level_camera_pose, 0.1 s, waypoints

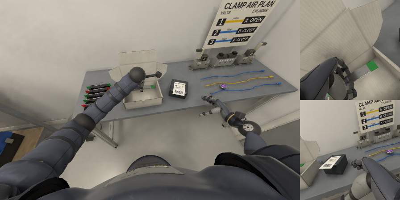R 313 507 321, -73 57 37, 33 -18 93, 96, tips 15 -12 123, 21 106 124, 4 106 125, -13 107 122, -28 104 102. L -59 486 447, 0 100 0, 18 0 -98, 11, tips 18 -28 107, 18 -64 108, 7 -45 64, -10 -41 57, -22 -41 52. Camera 1435, 0 81 58, 100 0 0
R578627330427557537533482593096t500500500i500500500m500500500r500500500l500500500 L485622362500600500518500402011t500500500i500500500m500500500r500500500l500500500

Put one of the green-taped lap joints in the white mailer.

L485625362500600500517500401000t500498499i500504498l501501501
